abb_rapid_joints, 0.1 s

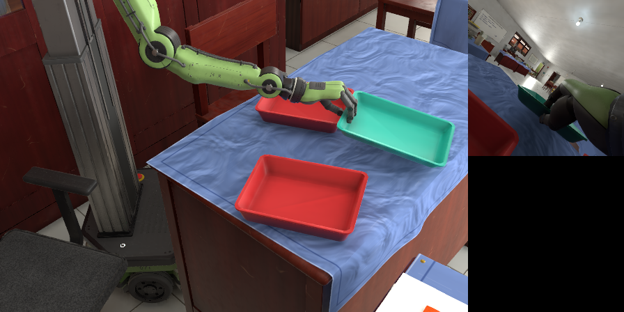R joints 16 14 60 -5 15, 654 -309 849, 57 -8 -82, 81 -12 58, 0, tips 16 41 124, 21 55 126, 3 51 124, -13 48 121. Torso joints 806. Camera 422 -1433 1621, -5 78 -62, 100 1 -7
MoveAbsJ [16.0,14.3,60.1,-4.9,14.7], vmax, fine, tool0;
g_MoveTo 0.0;
Set_thumb [16.2,41.2,123.6];
Set_index [21.3,55.4,125.7];
Set_middle [3.4,51.2,124.1];
Set_ring [-12.8,47.8,120.9];
Set_torso [805.6];

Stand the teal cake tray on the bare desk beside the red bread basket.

MoveAbsJ [15.1,14.7,63.0,-6.3,15.0], vmax, fine, tool0;
Set_thumb [14.5,77.5,103.4];
Set_index [18.6,28.3,111.2];
Set_middle [5.4,40.3,117.2];
Set_ring [-10.8,41.6,117.9];
Set_torso [784.5];
